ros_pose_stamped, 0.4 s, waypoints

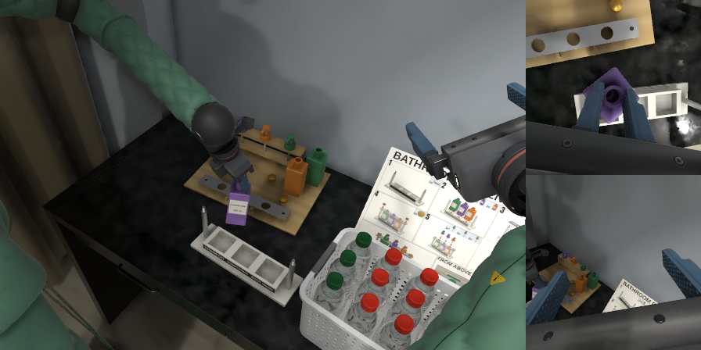R 582 -510 630, 71 67 -21, 68 -59 43, 110. L 619 -114 199, 29 -10 -95, -17 -98 5, 23. Base. Camera 129 -574 896, 55 44 -71, 66 -75 5
right_pose: {position: {x: 0.5818, y: -0.5105, z: 0.6297}, orientation: {x: -0.639, y: -0.444, z: -0.621, w: 0.093}}
right_gripper: {position: 0.1100}
left_pose: {position: {x: 0.6193, y: -0.1144, z: 0.1990}, orientation: {x: 0.984, y: -0.083, z: 0.152, w: 0.040}}
left_gripper: {position: 0.0233}
base: {forward: 0.0000, left: 0.0000, turn_left: 0.000}

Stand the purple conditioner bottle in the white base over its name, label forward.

right_pose: {position: {x: 0.5817, y: -0.5112, z: 0.6295}, orientation: {x: -0.639, y: -0.444, z: -0.621, w: 0.093}}
left_pose: {position: {x: 0.5576, y: -0.1867, z: 0.1752}, orientation: {x: 0.909, y: -0.344, z: 0.219, w: 0.087}}
left_gripper: {position: 0.0000}
